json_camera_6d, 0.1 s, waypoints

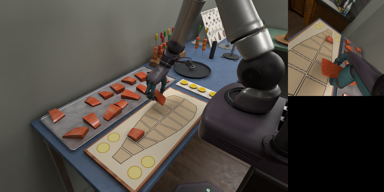R 58 -3 860, -3 82 57, -76 36 -55, 44, tips 15 15 124, 23 73 125, 6 75 125, -10 41 61, -21 40 55. Base. Camera 571, 2 -82 -57
{"arm": {"position": [0.058, -0.003, 0.860], "rotation": [0.654, 0.451, -0.608, -0.756, 0.356, -0.549], "gripper": 0.044, "thumb": [0.015, 0.015, 0.124], "index": [0.023, 0.073, 0.125], "middle": [0.006, 0.075, 0.125], "ring": [-0.010, 0.041, 0.061], "little": [-0.021, 0.040, 0.055]}, "base": [0.000, 0.000, 0.000]}

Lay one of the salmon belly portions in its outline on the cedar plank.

{"arm": {"position": [0.188, -0.007, 0.870], "rotation": [0.649, 0.454, -0.611, -0.760, 0.356, -0.543], "gripper": 0.029, "thumb": [0.015, 0.019, 0.124], "index": [0.023, 0.071, 0.125], "middle": [0.006, 0.073, 0.125], "ring": [-0.010, 0.040, 0.062], "little": [-0.021, 0.040, 0.055]}, "base": [0.000, 0.000, 0.000]}
